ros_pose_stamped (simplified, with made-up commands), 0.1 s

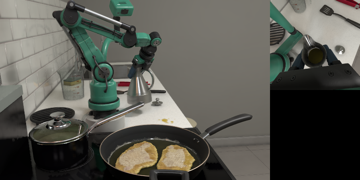R 100 146 157, -44 43 -79, 68 74 2, 43. Camera 202 -867 368, -10 96 -26, 99 10 -2
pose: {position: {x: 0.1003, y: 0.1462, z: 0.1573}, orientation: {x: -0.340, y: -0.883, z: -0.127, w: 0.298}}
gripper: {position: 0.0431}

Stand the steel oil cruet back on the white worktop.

pose: {position: {x: 0.0904, y: 0.1691, z: 0.1349}, orientation: {x: -0.339, y: -0.873, z: -0.129, w: 0.326}}
gripper: {position: 0.0331}
